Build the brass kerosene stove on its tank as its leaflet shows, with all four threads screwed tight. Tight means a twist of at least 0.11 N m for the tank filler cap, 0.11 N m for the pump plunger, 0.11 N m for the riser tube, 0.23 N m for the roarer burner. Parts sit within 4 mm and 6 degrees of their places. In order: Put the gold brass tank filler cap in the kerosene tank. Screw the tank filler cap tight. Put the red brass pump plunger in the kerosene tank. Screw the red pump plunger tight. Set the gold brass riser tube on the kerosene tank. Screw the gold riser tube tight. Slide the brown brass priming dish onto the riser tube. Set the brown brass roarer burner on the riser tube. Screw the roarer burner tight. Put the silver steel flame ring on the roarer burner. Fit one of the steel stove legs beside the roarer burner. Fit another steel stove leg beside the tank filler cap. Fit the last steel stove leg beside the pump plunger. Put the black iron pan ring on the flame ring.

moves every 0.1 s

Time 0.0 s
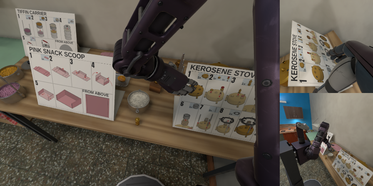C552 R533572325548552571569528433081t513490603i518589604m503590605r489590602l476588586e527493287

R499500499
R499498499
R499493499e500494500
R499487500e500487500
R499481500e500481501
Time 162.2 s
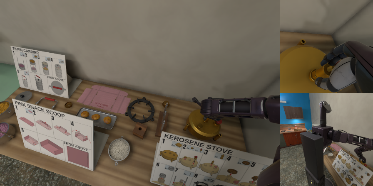C552 R591658333499600499587501549023t513521604i520557605m505557605r492534553l481533547e601566285

R500498500502445500500r500500502l501500501e524498462
R499499500501446500500
R500499499501445500500l500500501
R500499499500445501500l500500501
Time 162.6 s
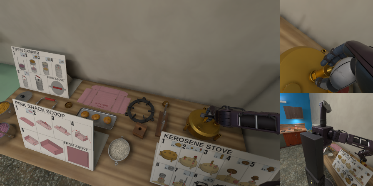C552 R591658334500600500528500596023t513521604i520557605m505557605r492534555l482533548e609565273

R500499499500446501500l500500501
R499499501501446501500l500500501
R499499502501445501500l500500501e493498515
R499498502501446500500
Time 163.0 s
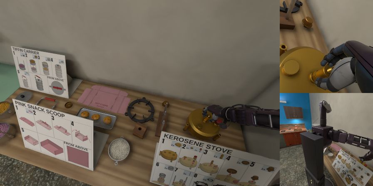C552 R591658334499600501453499588023t513521604i520557605m505557605r492534555l482533549e608562274

R500499499499446500500e488517518
R500499499499448500500t500505500i500496500m500495500
R501500498499461500500
R499499500500476500500t500505500i500496500m500495500
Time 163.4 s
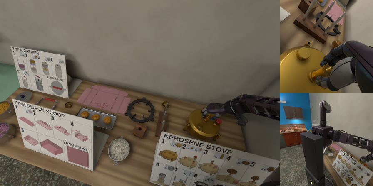C552 R591658333500600499407500538017t513524605i520554605m505554605r492534555l482533550e603568281

R498500500500495500500t500505500i500495500m500495500
R498499500500512500500m501500500
R499499499500532500500t500504499i500499500m500499500
R499499499500546500500t501509497i499498499m500497498r500500498l500500499
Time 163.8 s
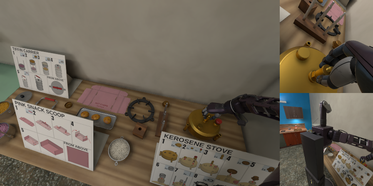C552 R592658334500600499413500549013t512526605i520551606m505552605r492534555l482533550e604567279

R499499499500553500500t502515495i499495498m499493497l501500498
R498499500500554500500t503514495r500500497
R497498500501555500500t503515495i499492497m500492497l501501498
R498498501501554500500r500500498l500500498e503499494
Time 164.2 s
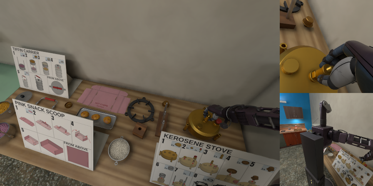C552 R591659334499600500470500595011t511528604i520551605m505551605r492534553l482533547e609562273

R498498501500555500500t504515495i499493498r500500498l500500498e501508495
R498499499499554500500i499495499r500500498l500500498
R498499500500554499500
R498499500500555499500t504515495i498494498r500500498l500501498
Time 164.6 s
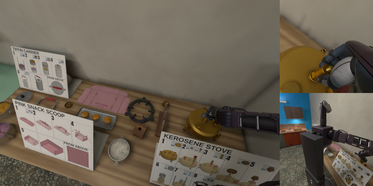C552 R591659334499600500546500589011t512527604i520551605m506550605r492534550l482534545e608566274

R498499500500554500500
R498499500500555500500e480509529
R499499500499555500500t504515495r500501498l500501499
R499499501499554500500e476507529
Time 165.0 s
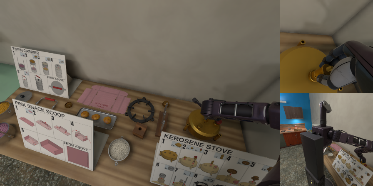C552 R592658333499600501595501532011t513527604i520551605m506550605r492534549l482535544e600570284

R498499500499554500500e472500533
R499499500499552499500t502512496i499495498m499495498e470494534
R499499500500541499500t500504499i500498499m500498499e476494525
R499498500500525499500t499499500i500501500m500502500r500500501e484496516
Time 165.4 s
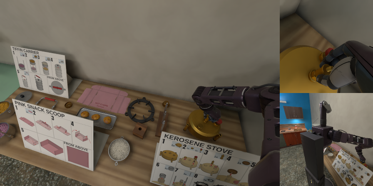C552 R592658333500600500593500464011t513527604i520551605m505550605r492534548l482535543e590569296

R499498500500506500500t500497500i500503500m501504500
R499499500500488500500t501495500i500505500m500505500
R500499499500469500500t501495500i500505500m500506500r500500502l500499501
R500499499500454500500t500497500i500503500m500504500l501498503
